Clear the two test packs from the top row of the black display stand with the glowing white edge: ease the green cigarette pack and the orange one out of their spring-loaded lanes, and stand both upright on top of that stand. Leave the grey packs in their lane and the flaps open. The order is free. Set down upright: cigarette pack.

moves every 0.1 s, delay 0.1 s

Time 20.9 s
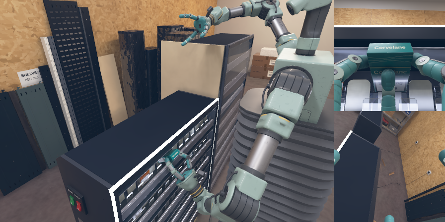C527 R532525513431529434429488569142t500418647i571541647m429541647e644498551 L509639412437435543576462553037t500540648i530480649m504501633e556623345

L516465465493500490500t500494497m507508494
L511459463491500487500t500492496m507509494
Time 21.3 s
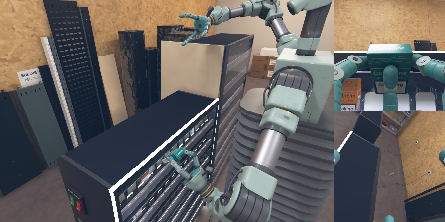C527 R533524513431529434429488569142t500418647i571541647m429541647e644498551 L513629402430446547571458556042t500539646i529479649m510509628e554609331

L497443473488500482500t500489499m498496502
L495444478488500482500
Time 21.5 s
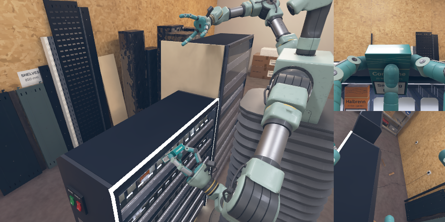C527 R533524513431529434429488569142t500418647i571541647m429541647e644498551 L512621396426456550567455559042t500537645i529478649m511509627e552597324

L495450481489500484500
L496461486492500488500
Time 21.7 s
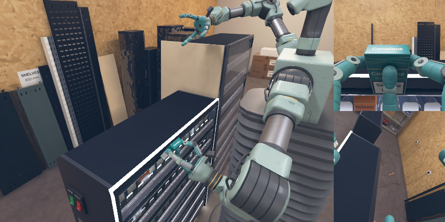C527 R533524513431529434429488569142t500418647i571541647m429541647e644498551 L511612393422468553562453563040t500536646i530477649m509506629e550581318

L497472490494500492500
L499483495
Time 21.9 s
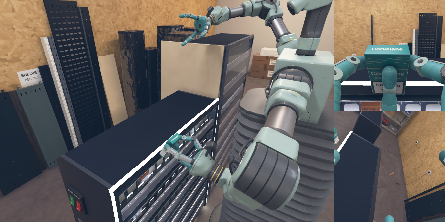C527 R533524513431529434429488569142t500418647i571541647m429541647e644498551 L510606391420476554558451565040t500535646i530477649m509506629e549568316

hold
hold
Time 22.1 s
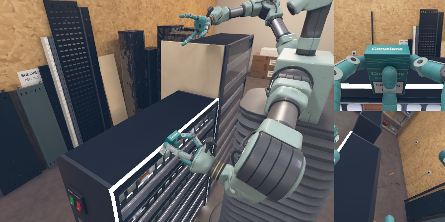C527 R533525513431529434429488569142t500418647i571541647m429541647e644498551 L510604390419479555557451566040t500535646i530477649m509506630e549561315

hold
hold
L499497501499500499500
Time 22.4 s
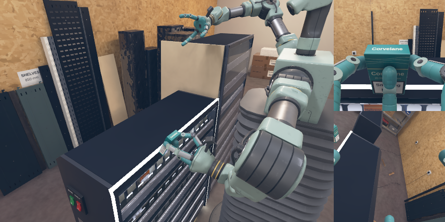C527 R533525513431529434429488569142t500418647i571541647m429541647e644498551 L510604390419479555557451566040t500535646i530477649m509506630e549561315

L496497504498500497500
L490495508495500493500
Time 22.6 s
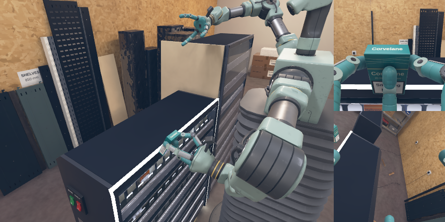C527 R533525513431529434429488569142t500418647i571541647m429541647e644498551 L509604390419480555557451566040t500535646i530477649m509505630e549561315

L484494512493501490500
L477492517490501487500
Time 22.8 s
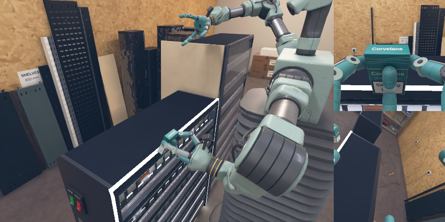C527 R533524513431529434429488569142t500418647i571541647m429541647e644498551 L507603391418484555555451568040t500535646i530477649m509505630e549559315

L472492521489501485500
L467493525489500485500
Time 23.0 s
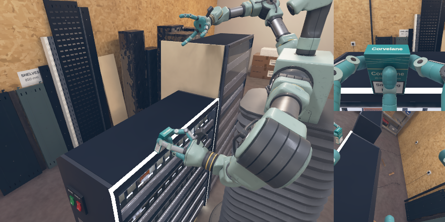C527 R533524513431529434429488569142t500418647i571541647m429541647e644498551 L503603394418493556552451570040t500535646i530477649m509505630e549555315

L464496527490501486500
L464499527491501488500
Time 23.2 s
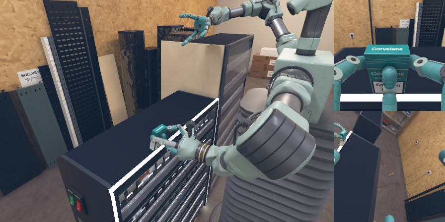C527 R533524513431529434429488569142t500418647i571541647m429541647e644498551 L498602398417504556548451573040t500535646i530477649m509505630e549551316

L466501526493501490500
L473504521495500492500
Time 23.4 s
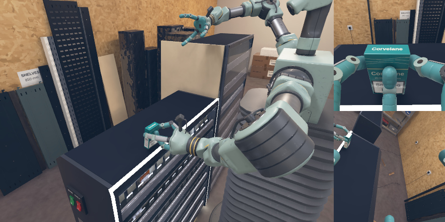C527 R533525513431529434429488569142t500418647i571541647m429541647e644498551 L492603402418512556545452575040t500535646i530477649m509505630e548550316

L480506516497500494500
L489508509
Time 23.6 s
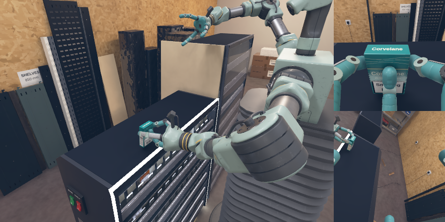C527 R532525513431529434429488569142t500418647i571541647m429541647e644498551 L487604406419517556543452577040t500535646i530477649m509505630e547553316

L495508505
L499506501
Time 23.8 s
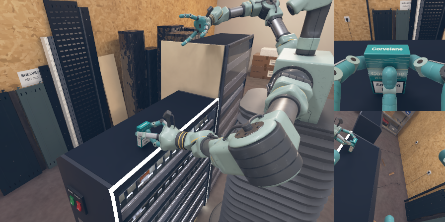C527 R532525513431529434429488569142t500418647i571541647m429541647e644498551 L485605407419519556542452577040t500535646i530477649m509505630e547556317

L501505500
L501503500499500500500
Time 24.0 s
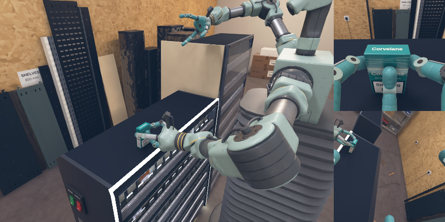C527 R533524513431529434429488569142t500418647i571541647m429541647e644498551 L485607408419519556542452577040t500535646i530477649m509505630e546558317

hold
L501500500
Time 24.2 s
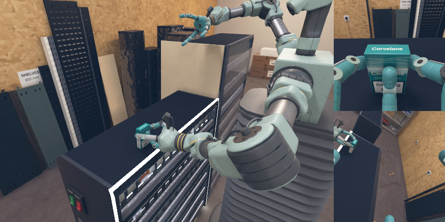C527 R533524513431529434429488569142t500418647i571541647m429541647e644498551 L485607408419520556542452577040t500535646i530477649m509505630e546558317

hold
hold
Lt500521500i515491500m499499501
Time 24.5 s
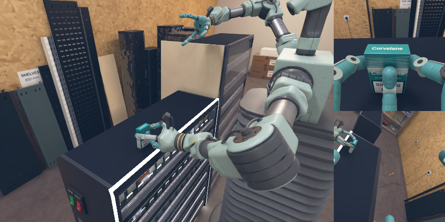C527 R533524513431529434429488569142t500418647i571541647m429541647e644498551 L484608408419520556542453577040t500536646i530477649m509505630e546559317

Lt500524501i517490501
Lt500527500i516489500
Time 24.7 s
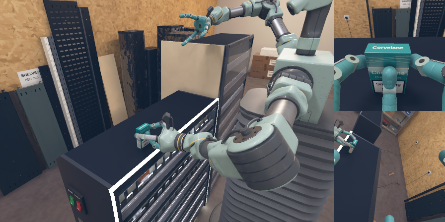C527 R533524513431529434429488569142t500418647i571541647m429541647e644498551 L484608408419520556542452578049t500544647i535475649m509505630e546559317

Lt500512498i511495498
Lt500499499i503502497
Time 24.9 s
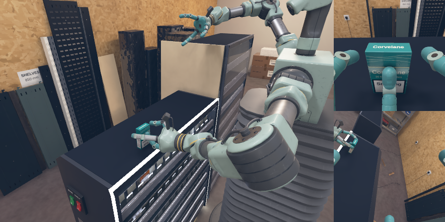C527 R532525513431529434429488569142t500418647i571541647m429541647e644498551 L484608408419520556542452578068t500561647i546468650m508505630e546559317

Lt500493500i500504498
Li499504499
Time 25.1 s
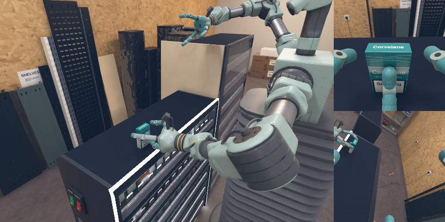C527 R533525513431529434429488569142t500418647i571541647m429541647e644498551 L484608408419520556542452578068t500560646i548469648m508505630e546559317

Lt500496500
Lt500498500
hold
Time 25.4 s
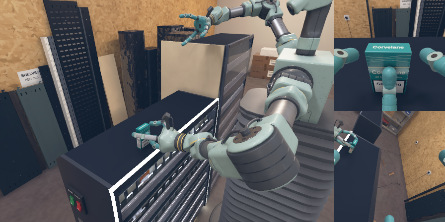C527 R533524513431529434429488569142t500418647i571541647m429541647e644498551 L484608408419520556542452578063t500554646i547472647m508505630e546559317

hold
L504498498
L508498496
L515499490501500501500
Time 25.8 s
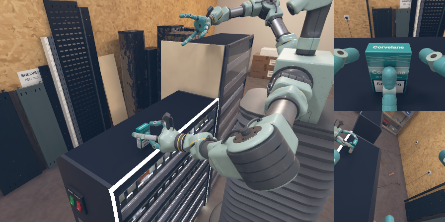C527 R533525513431529434429488569142t500418647i571541647m429541647e644498551 L485608407419520556542452578063t500554646i547472647m508505630e546558317

L522500485502500503500
L530502477504500506500
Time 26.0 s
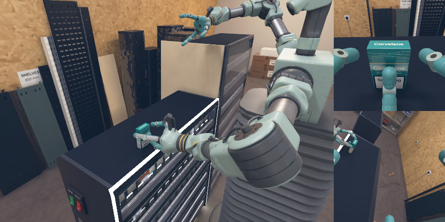C527 R532525513431529434429488569142t500418647i571541647m429541647e644498551 L487608406419519556542452577063t500554646i547472647m508505630e547557317

L535506471507500509500
L538512466509500512500
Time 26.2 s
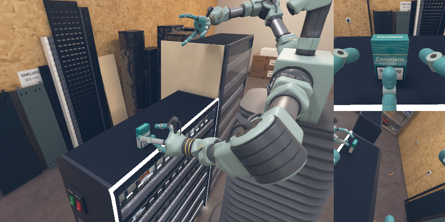C527 R533524513431529434429488569142t500418647i571541647m429541647e644498551 L491608402418516556543452576063t500554646i548472647m508505630e547554316

L537520465510500513500
L530530466508501510500
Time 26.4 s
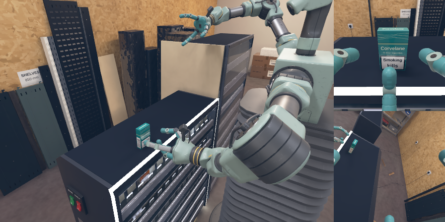C527 R533524513431529434429488569142t500418647i571541647m429541647e644498551 L498611395417505556547451573063t500554646i548472647m508505630e548555316

L521540469
L509549474501500500500
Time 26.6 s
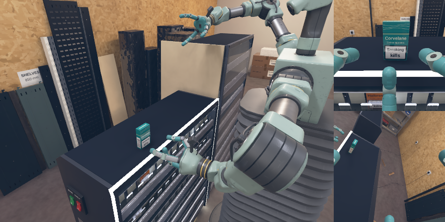C527 R533524513431529434429488569142t500418647i571541647m429541647e644498551 L501615391418500557549450572063t500554646i548472647m508505630e548557316

L500555479498500496500
L494554485496500494500
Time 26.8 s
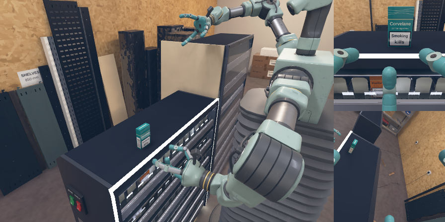C527 R533524513431529434429488569142t500418647i571541647m429541647e644498551 L503623386418500557550450571063t500554646i547472647m508505630e549563315

L492549490496500494500
L493537494497499495500
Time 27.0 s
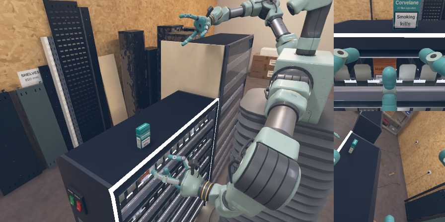C527 R533525513431529434429488569142t500418647i571541647m429541647e644498551 L501632384418504557548450572063t500554646i547472647m508505630e549568316

L495525497497499497500
L497513499
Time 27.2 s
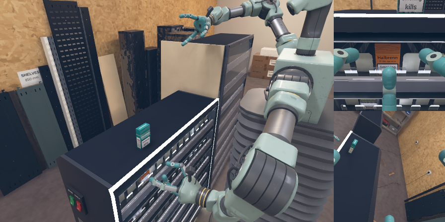C527 R532525513431529434429488569142t500418647i571541647m429541647e644498551 L500639383418507557547450573063t500554646i548472647m508505630e550572316

L500506500499500499500
L501501500
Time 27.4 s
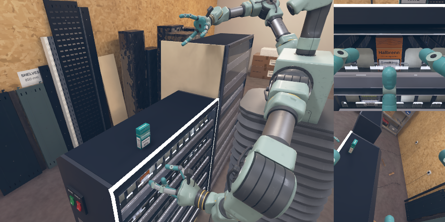C527 R533525513431529434429488569142t500418647i571541647m429541647e644498551 L499641383418508557546450574063t500554646i548472647m508505630e550574316

hold
hold
L499499501
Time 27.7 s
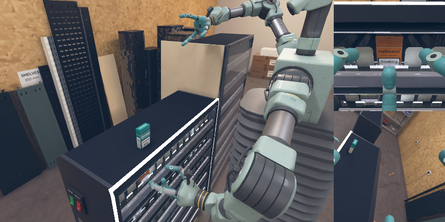C527 R533524513431529434429488569142t500418647i571541647m429541647e644498551 L499642383418508557546450573063t500554646i547472647m508505630e550575316

L496501504
L490503508
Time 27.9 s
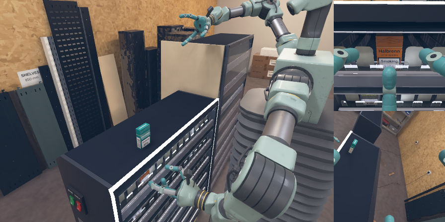C527 R533524513431529434429488569142t500418647i571541647m429541647e644498551 L499642383418509557546450574063t500554646i548472647m508505630e550575316

L485504511
L480505515
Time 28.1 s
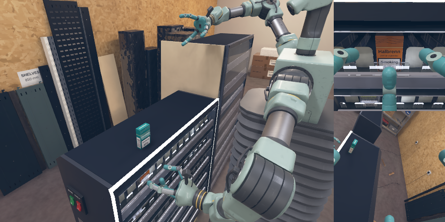C527 R533524513431529434429488569142t500418647i571541647m429541647e644498551 L497642384418508557546450574063t500554646i547472647m508505630e550576317

L476504517499500500500
L475502518
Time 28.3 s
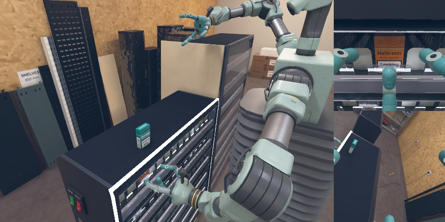C527 R533524513431529434429488569142t500418647i571541647m429541647e644498551 L494644387418508557546450574063t500554646i548472647m508505630e549578318

L476500517
L479499515
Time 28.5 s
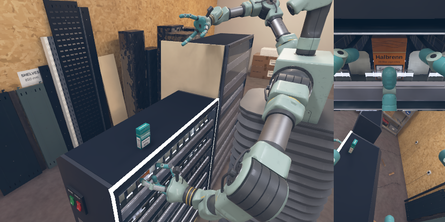C527 R532525513431529434429488569142t500418647i571541647m429541647e644498551 L490644390418509557546450574063t500554646i547472647m508505630e549580319

L483499513
L488499509
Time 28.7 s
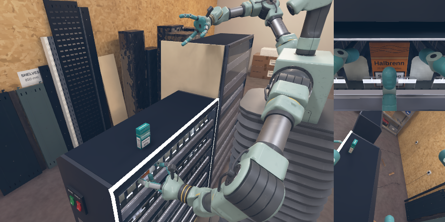C527 R532525513431529434429488569142t500418647i571541647m429541647e644498551 L486644392418509557546450574063t500554646i547472647m508505630e548582320

L493498506
L497498504
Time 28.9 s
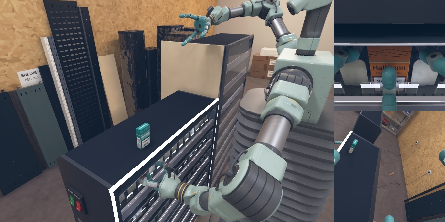C527 R533525513431529434429488569142t500418647i571541647m429541647e644498551 L484644393418509557546451574063t500554646i548472647m508505630e547583320

L499498502
hold
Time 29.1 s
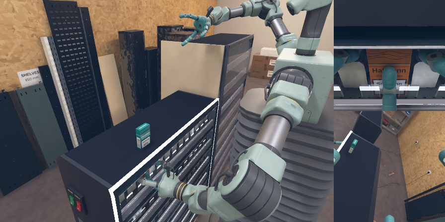C527 R533524513431529434429488569142t500418647i571541647m429541647e644498551 L483644394418509557546451574063t500554646i547472647m508505630e547583321

hold
hold
Lt500483500i485509500
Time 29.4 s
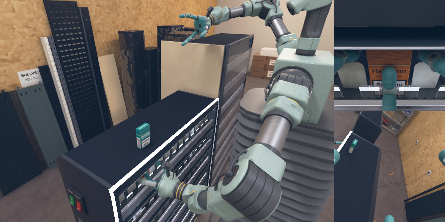C527 R533524513431529434429488569142t500418647i571541647m429541647e644498551 L483644394418509557546450574063t500554646i548472647m508505630e547583321

Li487508501
Li488508501
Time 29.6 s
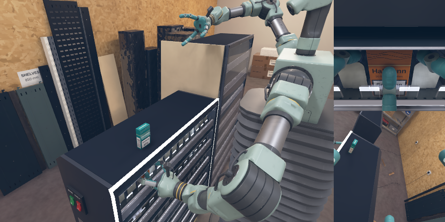C527 R533524513431529434429488569142t500418647i571541647m429541647e644498551 L483644394418509557546450574048t500542647i538478648m508505630e547583321

Li489507500
Lt500496500i488507499
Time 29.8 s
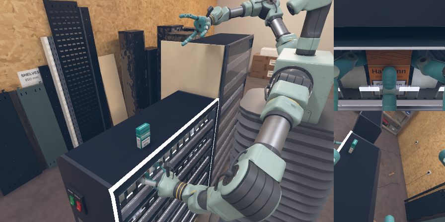C527 R533524513431529434429488569142t500418647i571541647m429541647e644498551 L483644394418509557546451574043t500539647i535480648m508505630e547583321

Lt500494499i487507498
Lt500493499
Lt500491498
Lt500491498
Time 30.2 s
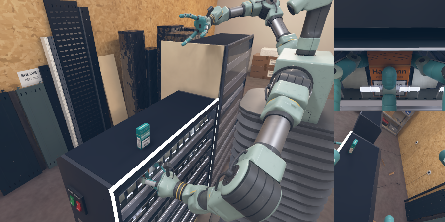C527 R533524513431529434429488569142t500418647i571541647m429541647e644498551 L483644394418509557546451574041t500538647i532480649m508505630e547583321

Lt500490498
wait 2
L502499500501500501500
L502499499503500503500
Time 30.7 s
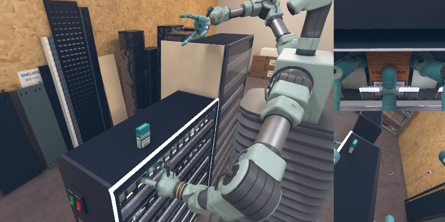C527 R533524513431529434429488569142t500418647i571541647m429541647e644498551 L483644394418509557546451574040t500537647i532480649m508505630e547583321

L503498498506500507500
L504497498508499511500e501519507
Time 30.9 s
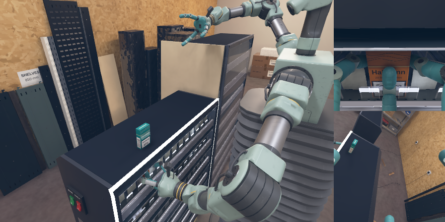C527 R533525513431529434429488569142t500418647i571541647m429541647e644498551 L483644394418505557547450573040t500537647i532479649m508505630e547585321

L506497497510499515500
L506497497512500517500
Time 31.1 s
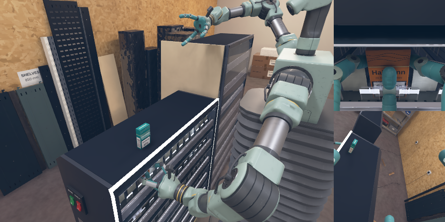C527 R532525513431529434429488569142t500418647i571541647m429541647e644498551 L483643394417499556549450571040t500536647i531478649m508505630e548586322

L507498496513500519500
L507498497514500520500
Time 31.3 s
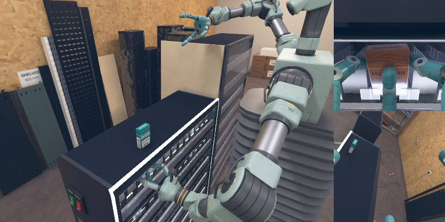C527 R532525513431529434429488569142t500418647i571541647m429541647e644498551 L484643393418488556554450568039t500536647i530477649m508505630e548591323

L507499497514500521500
L508500497513500521500
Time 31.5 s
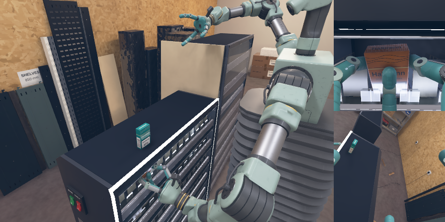C527 R532524512431529434429488569142t500418647i571541647m429541647e644498551 L485643393420474555559451564039t500536647i529477649m508505630e550597326

L508501497513500520500
L508501497513500520500t500503500
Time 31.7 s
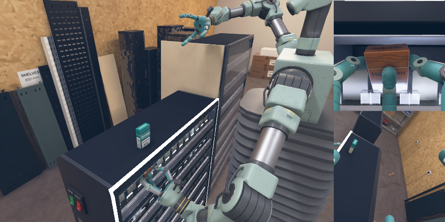C527 R533524513431529434429488569142t500418647i571541647m429541647e644498551 L486642392424461552565454560039t500536647i529477649m508505630e552604329

L509500496513500519500t500505500
L510498495512499517500t500505500
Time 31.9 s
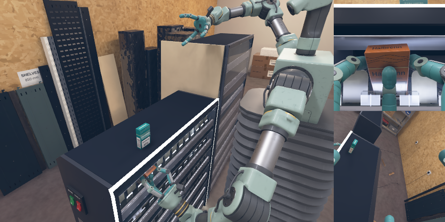C527 R533524513431529434429488569142t500418647i571541647m429541647e644498551 L487642391429450549570457557040t500538647i529478649m509505630e554611333

L512494493509499513500t500502499m498499501
L515489491506500510500t500496499m499500501
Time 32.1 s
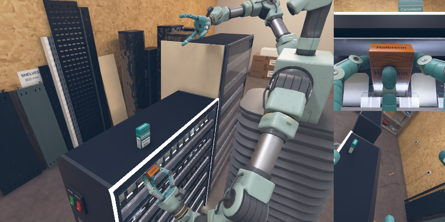C527 R533524513431529434429488569142t500418647i571541647m429541647e644498551 L489642390434440545574460554041t500542647i528481648m508505630e556617337

L517483485503500505500t500491498
L518477479500500500500
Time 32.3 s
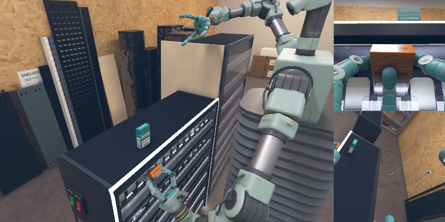C527 R532525513431529434429488569142t500418647i571541647m429541647e644498551 L491640389437436543576462553040t500543647i528481648m508504631e558620339

L517471471496500494500
L516465466493500490500t500493500m501500499
